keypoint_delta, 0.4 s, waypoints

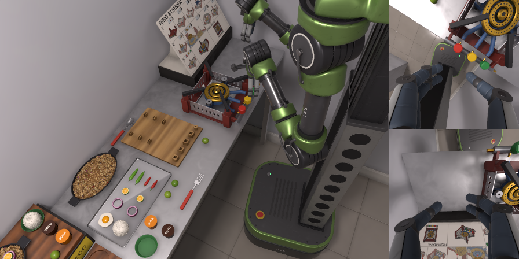R 163 943 1217, -4 100 3, -43 1 -90, 44, tips 0 -32 145, 12 30 146, -12 30 147. L 142 940 885, 0 100 -5, 4 5 100, 44, tips 0 31 146, 12 -30 147, -12 -30 147. Base. Camera 2011, -7 80 59, 100 9 0

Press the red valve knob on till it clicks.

done
